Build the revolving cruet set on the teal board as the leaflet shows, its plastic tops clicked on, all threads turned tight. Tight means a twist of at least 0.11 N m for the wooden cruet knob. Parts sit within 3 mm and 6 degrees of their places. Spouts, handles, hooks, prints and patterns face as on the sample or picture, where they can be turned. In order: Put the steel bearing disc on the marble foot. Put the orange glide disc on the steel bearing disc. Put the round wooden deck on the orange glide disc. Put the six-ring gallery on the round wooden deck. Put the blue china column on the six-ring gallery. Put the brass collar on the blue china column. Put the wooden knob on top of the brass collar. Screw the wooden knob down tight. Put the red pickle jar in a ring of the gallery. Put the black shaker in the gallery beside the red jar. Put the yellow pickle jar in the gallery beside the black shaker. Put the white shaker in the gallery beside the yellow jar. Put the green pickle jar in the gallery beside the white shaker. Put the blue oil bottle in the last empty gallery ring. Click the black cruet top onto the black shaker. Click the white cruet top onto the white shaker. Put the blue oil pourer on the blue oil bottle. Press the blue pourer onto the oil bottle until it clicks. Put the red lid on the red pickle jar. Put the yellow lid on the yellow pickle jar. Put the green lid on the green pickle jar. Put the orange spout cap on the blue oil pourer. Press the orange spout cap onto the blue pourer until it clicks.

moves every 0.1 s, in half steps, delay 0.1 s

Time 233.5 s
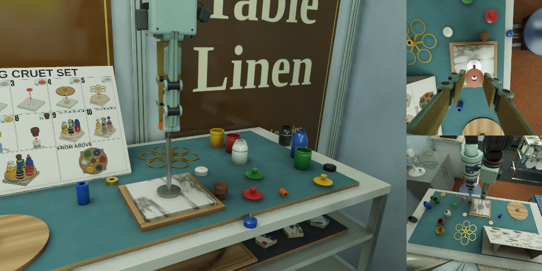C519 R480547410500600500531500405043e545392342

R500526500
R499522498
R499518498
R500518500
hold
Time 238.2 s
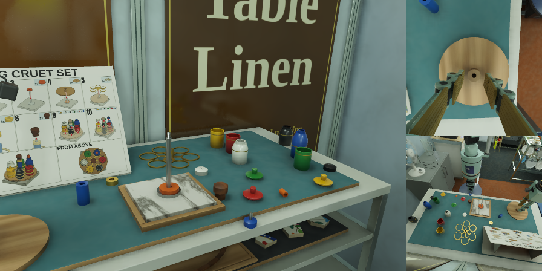C519 R406579363501600500531500405048e493425324

hold
hold
R500522500
R498540501
R498546501
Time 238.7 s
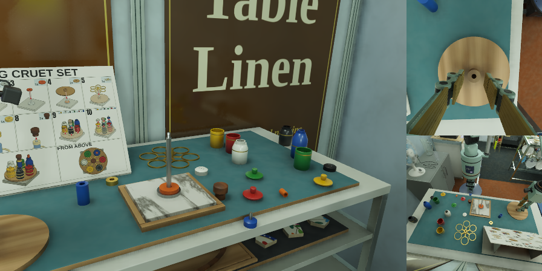C519 R407582363500600500531500405048e493425325

R500530500
R500514500
R500508500
hold
R502498499500500500481
R500500500
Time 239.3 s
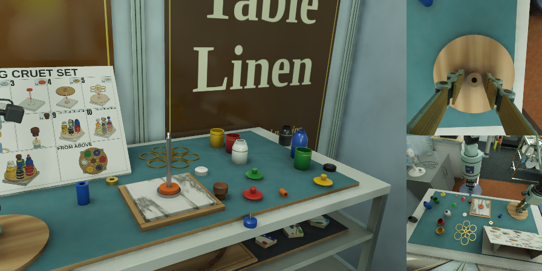C519 R407587364500600500531500405048e491429326

R500500500
hold
hold
hold
R500500500500500500496
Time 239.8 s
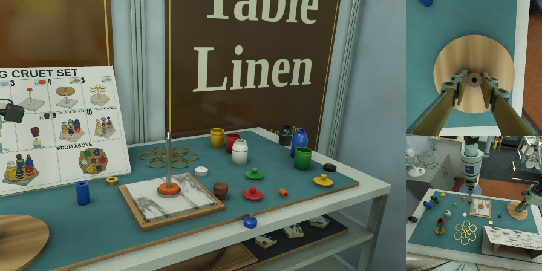C519 R407587364500600500531500405032e491429326

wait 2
R509470505
R522440515
R544418526
R560420537
R569424544
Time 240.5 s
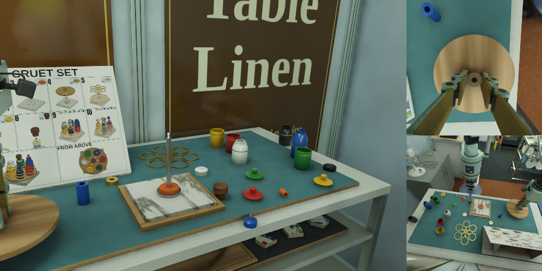C519 R413576367499600500531500405032e497422326

R575424546
R575430548
R576432550
R578430549
R578432549
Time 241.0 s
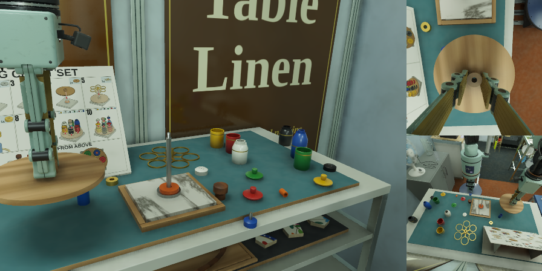C519 R431558379499600500531500405032e514407330

R581436550
R582442552
R585452555
R590462557
R594476559
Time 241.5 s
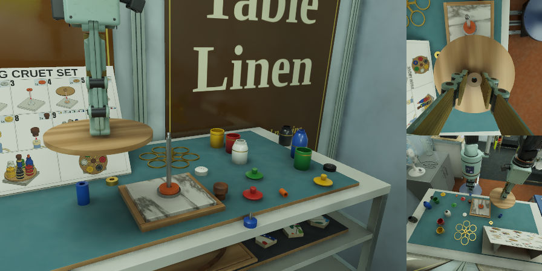C519 R455542394499600499531500405032e534394333

R596488559
R594500559
R590508557
R570514546
R545516528
